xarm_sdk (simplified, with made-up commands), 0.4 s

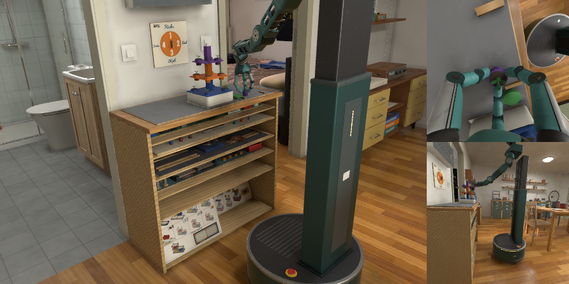R 580 -211 863, -12 -2 -99, -65 76 6, 33, tips 0 -26 152, 21 12 153, -21 12 152. Base. Camera -772 1154 1307, 72 -59 -37, -65 -76 -4
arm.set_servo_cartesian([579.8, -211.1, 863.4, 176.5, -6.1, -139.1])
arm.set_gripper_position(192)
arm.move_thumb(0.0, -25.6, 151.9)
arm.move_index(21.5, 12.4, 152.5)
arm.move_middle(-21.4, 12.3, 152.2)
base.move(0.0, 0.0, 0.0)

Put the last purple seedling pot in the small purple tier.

arm.set_servo_cartesian([581.2, -208.8, 894.3, 175.7, -5.4, -142.1])
arm.set_gripper_position(108)
arm.move_thumb(0.0, -18.1, 148.9)
arm.move_index(10.3, 5.9, 147.7)
arm.move_middle(-10.1, 5.8, 147.4)
base.move(0.2, 0.0, 0.0)
